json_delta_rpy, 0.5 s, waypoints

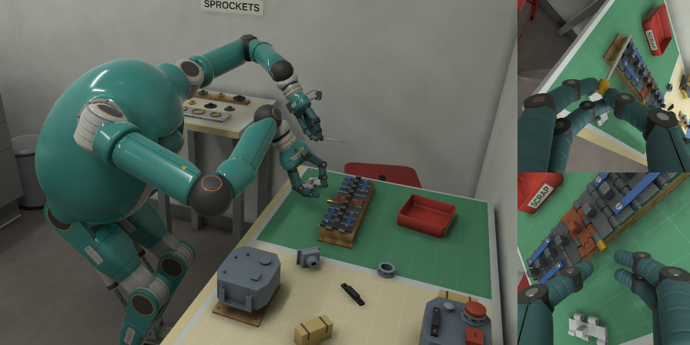R 588 -13 65, 61 7 -79, -53 -70 -47, 22, tips 0 -20 145, 12 19 147, -12 19 147. L 543 214 121, 61 -35 -71, 37 -67 65, 0, tips 0 8 145, 12 -14 147, -12 2 144. Base. Camera 738 -1139 675, -24 86 -45, 96 28 2

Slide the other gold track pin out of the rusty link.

{"right": {"position": {"x": 1.1, "y": -0.4, "z": -1.0}, "grip": 0.16, "thumb": {"thumb_x": 0.0, "thumb_y": 1.0, "thumb_z": 0.0}, "index": {"index_x": 0.0, "index_y": -2.0, "index_z": 0.0}, "middle": {"middle_x": 0.0, "middle_y": -2.0, "middle_z": 0.0}}, "left": {"position": {"x": 1.4, "y": 5.7, "z": 1.7}, "rotation": {"roll": 0.3, "pitch": -0.4, "yaw": 0.0}, "thumb": {"thumb_x": 0.0, "thumb_y": -10.2, "thumb_z": -4.8}, "index": {"index_x": 0.0, "index_y": 14.0, "index_z": -6.1}, "middle": {"middle_x": 0.0, "middle_y": 4.7, "middle_z": -2.3}}}
